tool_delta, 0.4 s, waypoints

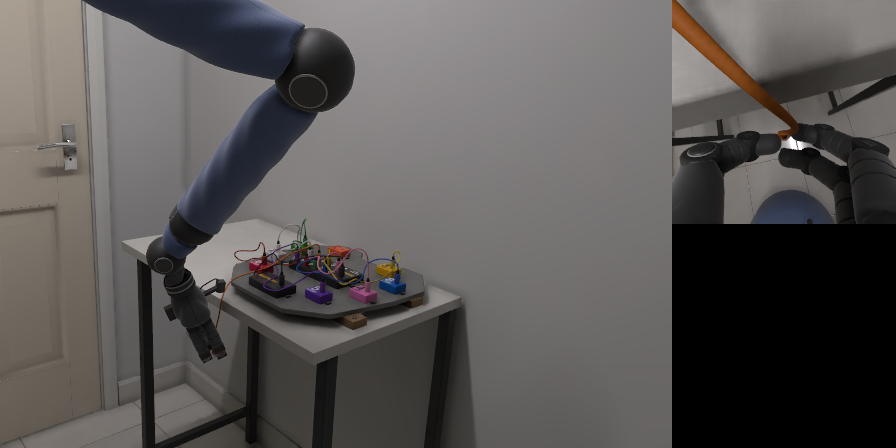R -235 635 1188, 29 92 28, 45 13 -88, 3, tips 0 -15 159, 15 16 161, -15 5 156. Base. Camera 1335, 2 27 96, 100 -6 0

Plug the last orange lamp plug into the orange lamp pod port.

R500500500500500500510t500496500i500501498m500512503 B500500500
